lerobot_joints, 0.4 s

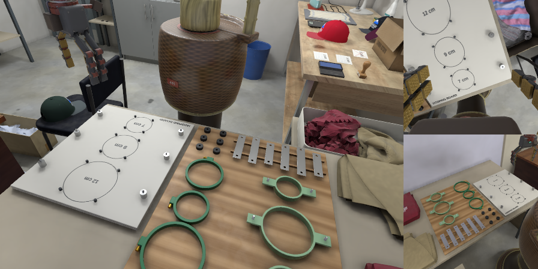R joints 2 14 26 104 0 36 -2, 540 -15 251, 0 0 -100, 0 -100 0, 132. Torso joints 348. Base. Camera 832 615 559, -62 -45 -64, -61 79 4
{"j1.pos": 1.9, "j2.pos": 13.5, "j3.pos": 26.3, "j4.pos": 104.1, "j5.pos": 0.0, "j6.pos": 35.8, "j7.pos": -2.0, "grip.pos": 100, "t1.pos": 347.5, "forward.pos": 0.0, "left.pos": 0.0, "turn_left.pos": 0.0}

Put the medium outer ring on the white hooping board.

{"j1.pos": 1.9, "j2.pos": 13.5, "j3.pos": 26.4, "j4.pos": 104.1, "j5.pos": 0.1, "j6.pos": 35.9, "j7.pos": -2.1, "grip.pos": 100, "t1.pos": 340.8, "forward.pos": 0.0, "left.pos": -0.1, "turn_left.pos": 0.0}
